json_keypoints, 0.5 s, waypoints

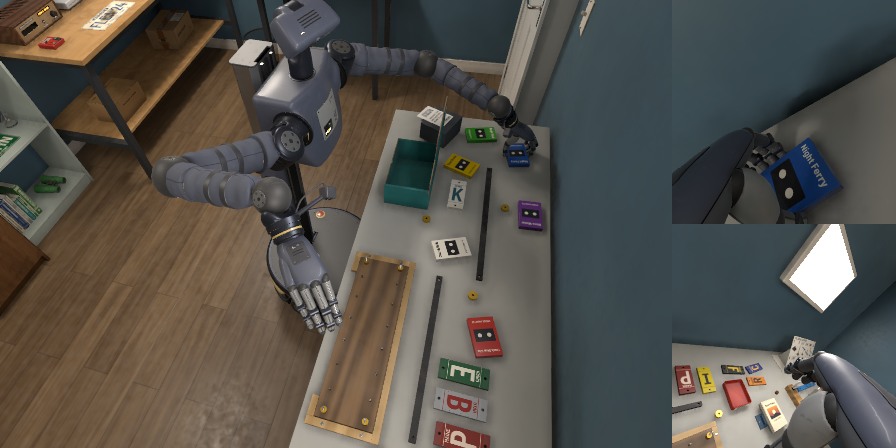R 385 -662 412, 26 -25 -93, 67 -65 36, 96, tips 15 -12 123, 21 106 124, 4 106 125, -13 107 122, -28 104 102. L 720 287 16, 0 -1 -100, -96 -28 0, 65, tips 16 -7 125, 21 -87 125, 4 -87 125, -13 -87 122, -28 -84 109. Base. Camera 588 -971 1135, -27 54 -80, 93 36 -8
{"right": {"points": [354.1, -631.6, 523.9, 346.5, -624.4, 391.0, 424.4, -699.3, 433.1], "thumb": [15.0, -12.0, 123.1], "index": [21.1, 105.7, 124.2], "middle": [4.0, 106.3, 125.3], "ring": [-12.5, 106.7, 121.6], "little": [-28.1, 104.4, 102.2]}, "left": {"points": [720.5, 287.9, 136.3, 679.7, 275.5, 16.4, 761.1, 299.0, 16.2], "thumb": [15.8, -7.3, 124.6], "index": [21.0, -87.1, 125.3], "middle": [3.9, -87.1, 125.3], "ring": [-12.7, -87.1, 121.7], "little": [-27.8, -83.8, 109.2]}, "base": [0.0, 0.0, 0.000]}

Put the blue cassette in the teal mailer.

{"right": {"points": [353.7, -631.0, 523.7, 346.1, -623.8, 390.8, 424.1, -698.7, 432.9]}, "left": {"points": [720.4, 287.2, 176.3, 686.9, 277.3, 56.3, 753.9, 297.2, 56.4], "thumb": [15.8, -28.3, 122.5], "index": [20.9, -75.6, 124.6], "middle": [4.0, -79.7, 124.8], "ring": [-12.4, -85.2, 121.6]}}
